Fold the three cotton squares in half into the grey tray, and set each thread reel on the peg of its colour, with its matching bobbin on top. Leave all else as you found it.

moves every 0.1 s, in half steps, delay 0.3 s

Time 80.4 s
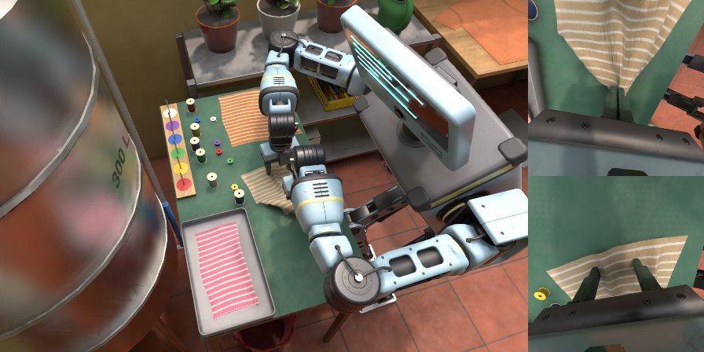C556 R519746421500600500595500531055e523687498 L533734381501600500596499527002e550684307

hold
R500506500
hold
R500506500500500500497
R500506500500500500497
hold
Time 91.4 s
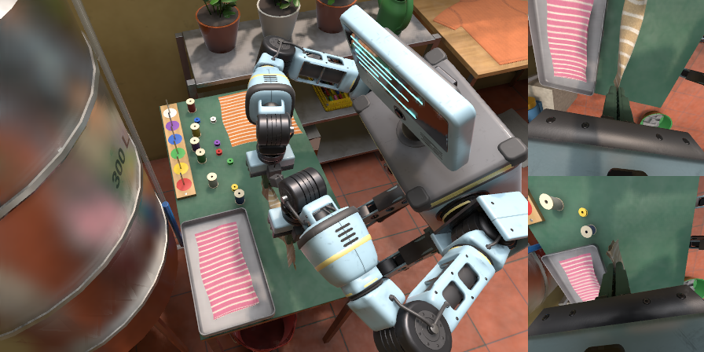C556 R509708383496600498596505527002e515666460 L522705339496600498596505528002e569668280

hold
hold
hold
hold
hold
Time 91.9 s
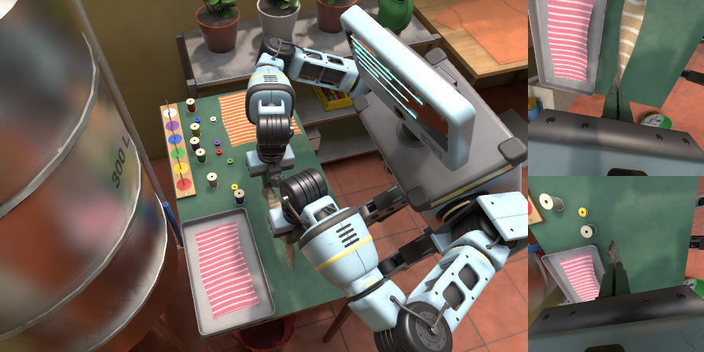C556 R509708383496600498596505527002e515666460 L522705339495600499596505528002e569668280

hold
hold
hold
hold
hold
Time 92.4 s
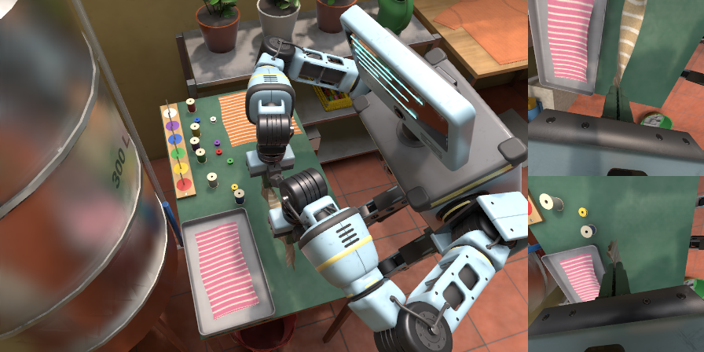C556 R509708383496600498596505527002e515666460 L522705339495600499596505528002e569668280

hold
hold
hold
R494500495501500502500 L493500493
R488500486 L487500487498502501500
R484500480499500503500 L482502481498502504500
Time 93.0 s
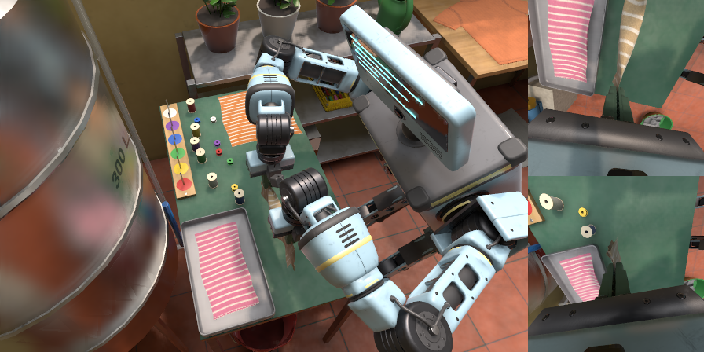C556 R509708383496600498596505527002e515666460 L522705339495600499596505528002e569668280

R479500476499500506500 L479500476499500506500
R475500474499500506500 L475500474
R470500470499500506500 L469500473499500506500
R463502467497500507500 L462502470497500507500
R460502467497500507500 L459502468498500508500
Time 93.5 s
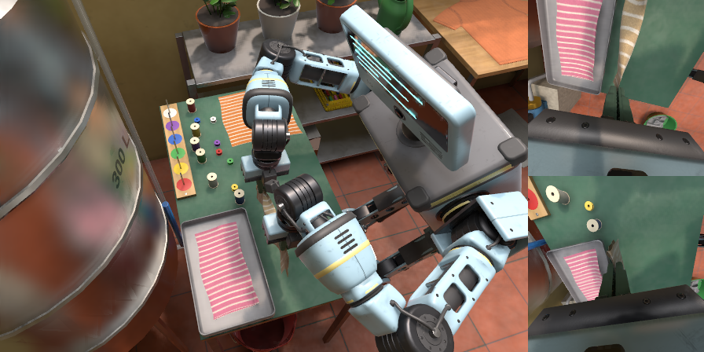C556 R504708378493600498596508527002e515666454 L517705333493600498596508527002e570669279

R459500468498500508500 L459500468498500508500
R459500468498500508500 L457500469498500508500e498500501
R458500471498500508500 L455502473497500507500e498498504
R456500475497500507500 L454502476497500507500e494496509
R454500476497500507500 L454502478498500508500
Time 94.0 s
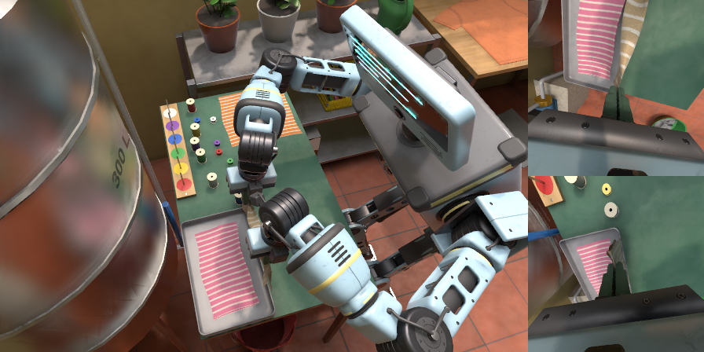C556 R494708369487599497595514527002e515666445 L506705324486599496595514527002e570670278

R454500478498500508500 L453500481498500508500
R450502481500500510500 L452504482498500508500
R449504482498500511500 L450506483497500509500
R445504484496500512500 L447506486496500512500
R447508486496498512500 L445506487496500512500
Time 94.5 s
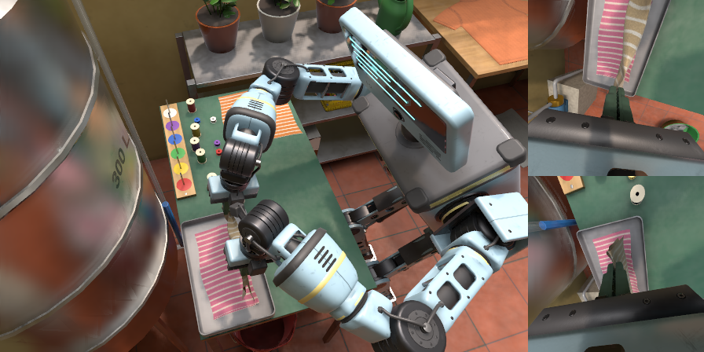C556 R481709362480598495594520527002e517668436 L493706318480598495594521527002e567671282

R449512486495498511500 L448510487498500511500
R455514487495500511500 L453512488498500511500
R462514490498500511500 L462516490498500511500
R469518490498500511500 L470518492498500511500e497502502
R477524491497500509500e499506498 L475522493497500509500e498506501
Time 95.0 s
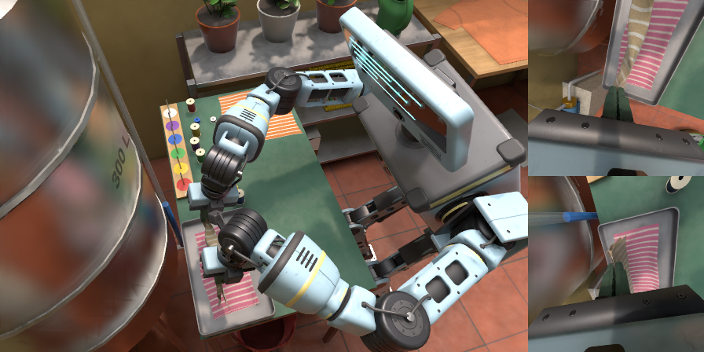C556 R467711358471595492591531526002e518671430 L479708314470595492591531526002e563673286

R482526495497500507500e497510499 L479524495497500507500
R486524497498500504500 L486526497499500506500
R489518498498500504500 L492518498499500506500
R494508499 L496510498
R500502500
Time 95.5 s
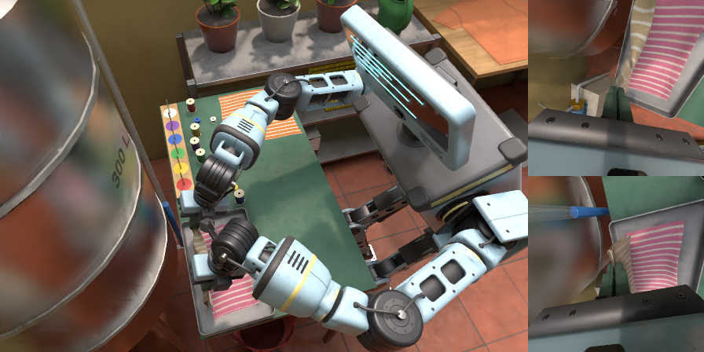C556 R460717357464593490589538526002e518674428 L473714313463592490589538525002e562676287

hold
hold
R500500500
hold
R502502499 L501502502
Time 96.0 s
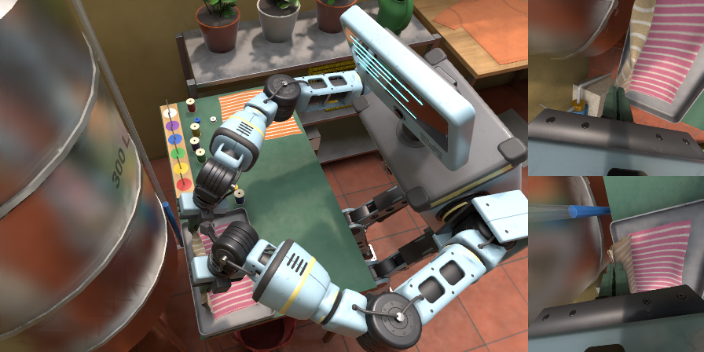C556 R460718356463592489588539526002e518674429 L472716312462592490588539525002e562677286

R503508501501500502500 L503506501
R504512502499500503500 L504512499499500503500
R506514501 L506514501
R508516502499500503500 L508516502499498503500
R508518502499500506500 L511518502499498503500
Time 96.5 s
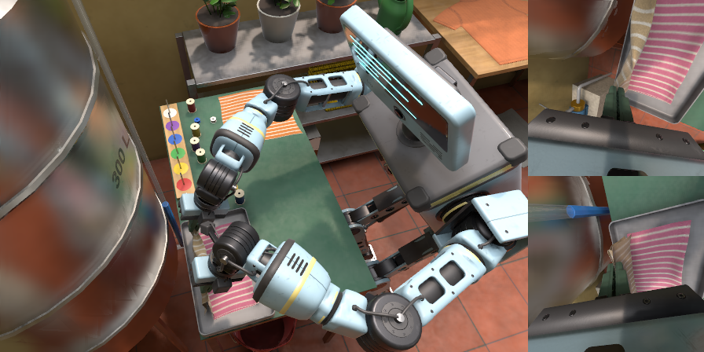C556 R460720357462592490588540526002e517675430 L473717313461592490588540525002e562678285

R509520503 L511522502498500504500
R512520504498500504500 L511520502498500504500
R512518504498500504500 L514520503501500504500
R512516504498500504500 L515518504499500506500
R514514503499500506500 L517518503
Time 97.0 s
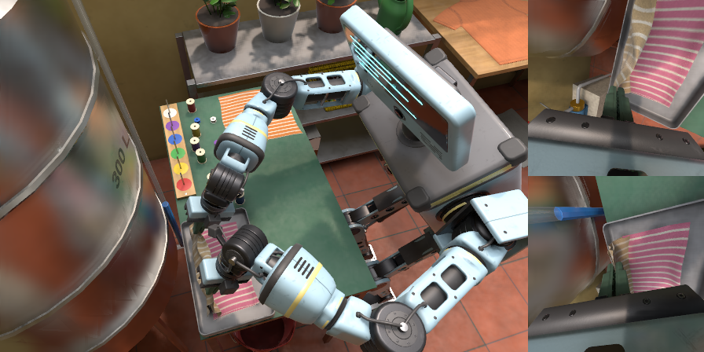C556 R463725357458590488587543525002e516676434 L476722313459590488587543525002e564680282

R515514504 L518518505498500504500
R513514505498500504500 L518518505499500506500
R515514504498500504500 L518516505e513502487
R515512504499500506500 L519516506499500503500
R516510506 L519514506498500504500
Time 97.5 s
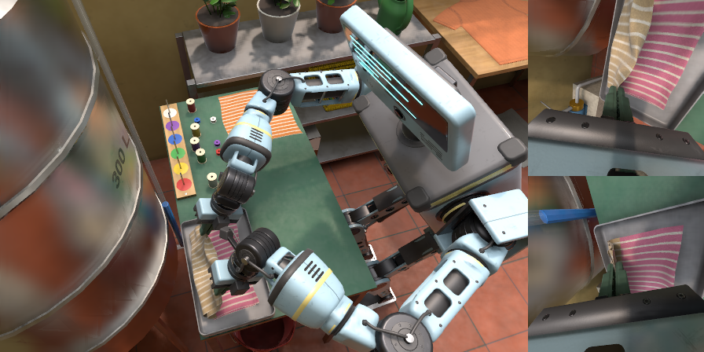C556 R467729358455588487585547524002e514677438 L480727314454588487585547524002e568683278

R516512506498500504500 L518516505499500506500
R515512504499500506500 L518516505499500506500
R515512504 L518516505
R517512503499500503500 L519516506499500503500
R515514504498500504500 L519518506499500503500
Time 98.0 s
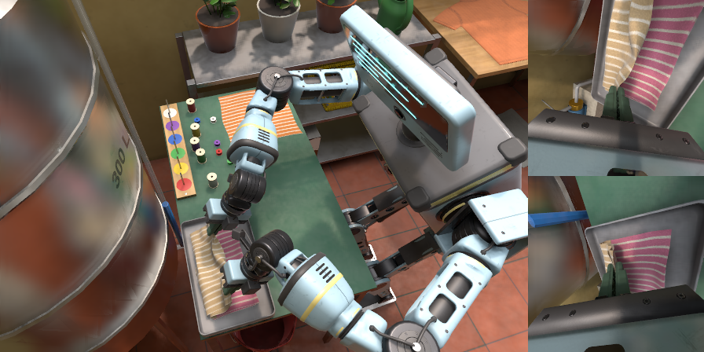C556 R471732360451586486583551524002e514678442 L485731316451586486583551524002e571685275

R515514504 L518518505498500504500
R515514504499500503500 L518516505
R515512504499500503500 L518516505499500503500
R515512504499500503500 L518516505499500503500
R515512504499500503500 L518516505499500503500
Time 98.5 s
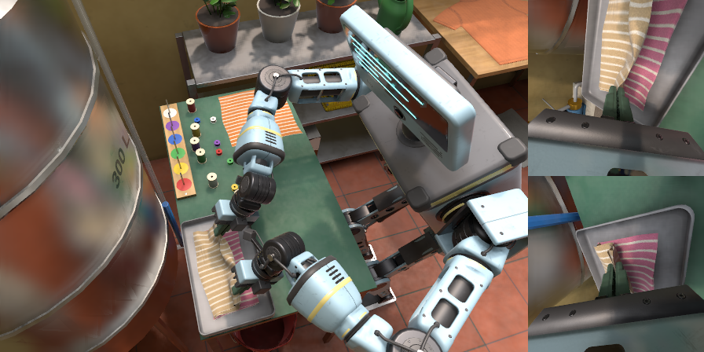C556 R475736361448584485581554523002e513679444 L490736317448584485581554523002e573687272

R513512505499500503500 L517514503499500503500
R511510505 L514512503
R509508503 L509510503499500503500
R506506501 L507506503
R504502499499500503500 L506504501
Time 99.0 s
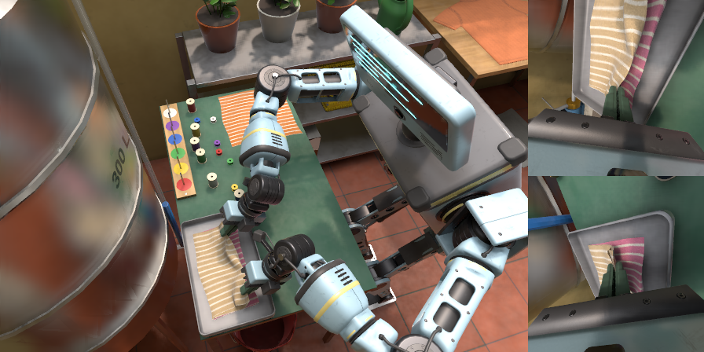C556 R479739362446583485580556523002e513680445 L495740319446583485580556523002e575689270

R503500501
R500500500500500500500
hold
hold
R506500501 L501500502e498492501
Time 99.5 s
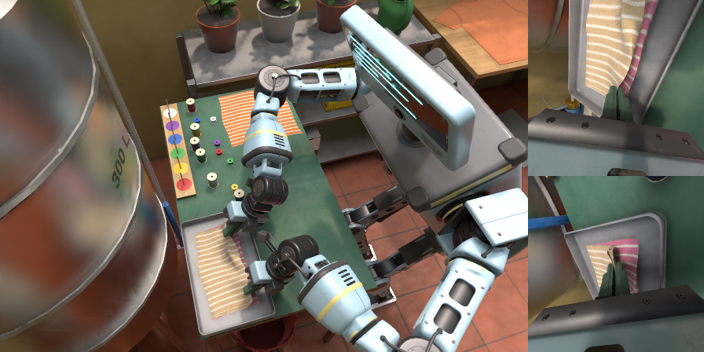C556 R480740362445582485579557523002e513680445 L496741319446583485579556523002e576690270

R508500502 L503500501
R508500502 L503500501
R508500502500500500510 L504502499499500498510
R506500501499498498506 L506502501499500498506
R503500501499500498507 L504500502500500500510
